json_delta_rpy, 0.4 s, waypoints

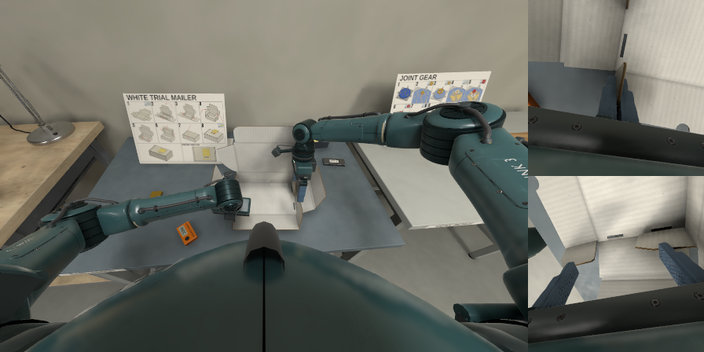R 480 -122 93, -25 0 -97, 97 -1 -25, 109. L 404 106 43, 26 9 -96, -4 -99 -10, 2. Base. Head 0 50. Camera 104 0 601, 65 0 -76, 0 -100 0

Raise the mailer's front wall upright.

{"right": {"position": {"x": 0.8, "y": -0.1, "z": -9.4}, "rotation": {"roll": -0.1, "pitch": 1.7, "yaw": 0.2}, "grip": 1.00}, "left": {"position": {"x": 12.0, "y": 0.0, "z": 2.0}, "rotation": {"roll": 0.1, "pitch": 18.0, "yaw": 0.0}, "grip": 0.00}, "base": {"forward": 0.2, "left": 0.4, "turn_left": 0.0}}
